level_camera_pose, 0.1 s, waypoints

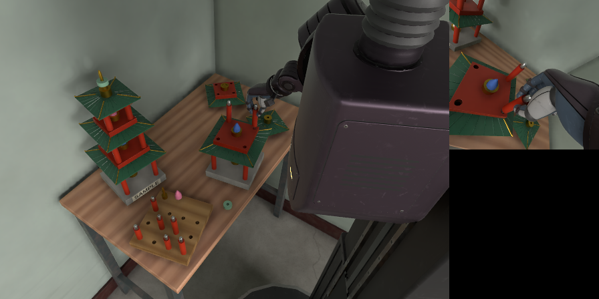R 93 688 787, -2 100 2, -70 -3 72, 10, tips 14 28 104, 20 51 105, 6 50 105, -8 35 47, -18 34 43. Base. Camera 1703, 0 74 68, 100 0 0
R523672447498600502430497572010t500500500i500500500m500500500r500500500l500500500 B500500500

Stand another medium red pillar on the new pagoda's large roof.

R523673447498600502430497572000t501511496i499494498m500495498r500499501
